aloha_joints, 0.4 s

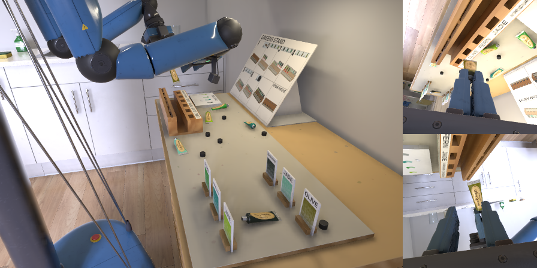R joints 12 6 97 62 -106 -83, 464 -101 208, 0 86 -50, -100 1 1, 35. L joints -13 5 112 31 -105 -65, 449 13 209, 4 -52 -85, 100 1 4, 8. Torso joints 778. Base. Camera -3 -861 387, 50 75 -43, 83 -56 -3
[-0.235, 0.094, 1.961, 0.543, -1.825, -1.135, 0.08, 0.201, 0.100, 1.698, 1.082, -1.853, -1.451, 0.37, 0.778, 0.000, 0.000, 0.000]

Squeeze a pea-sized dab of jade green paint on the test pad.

[-0.212, -0.093, 2.126, 0.182, -1.854, -1.292, 0.00, 0.236, -0.013, 1.878, 0.732, -1.942, -1.464, 0.34, 0.778, 0.000, 0.000, 0.000]
